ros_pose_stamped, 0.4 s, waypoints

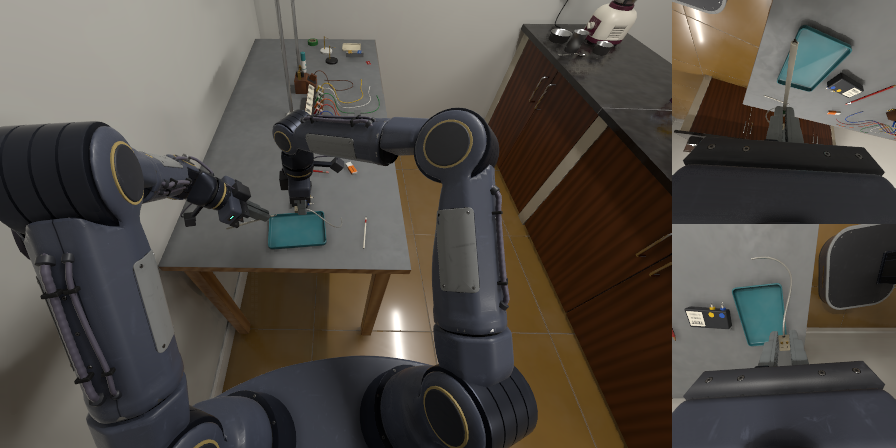R 538 7 192, -1 3 -100, -100 6 1, 15. L 524 105 193, 13 -60 -79, 98 21 0, 4. Camera 47 -10 766, 59 -9 -80, -14 -99 0
right_pose: {position: {x: 0.5379, y: 0.0071, z: 0.1915}, orientation: {x: -0.686, y: 0.728, z: 0.016, w: 0.006}}
right_gripper: {position: 0.0152}
left_pose: {position: {x: 0.5241, y: 0.1048, z: 0.1927}, orientation: {x: 0.592, y: 0.737, z: -0.205, w: 0.252}}
left_gripper: {position: 0.0037}

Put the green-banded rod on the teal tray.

right_pose: {position: {x: 0.5368, y: 0.0374, z: 0.1912}, orientation: {x: -0.764, y: 0.645, z: 0.011, w: -0.005}}
right_gripper: {position: 0.0000}
left_pose: {position: {x: 0.5241, y: 0.1045, z: 0.1927}, orientation: {x: 0.592, y: 0.738, z: -0.205, w: 0.252}}
left_gripper: {position: 0.0005}
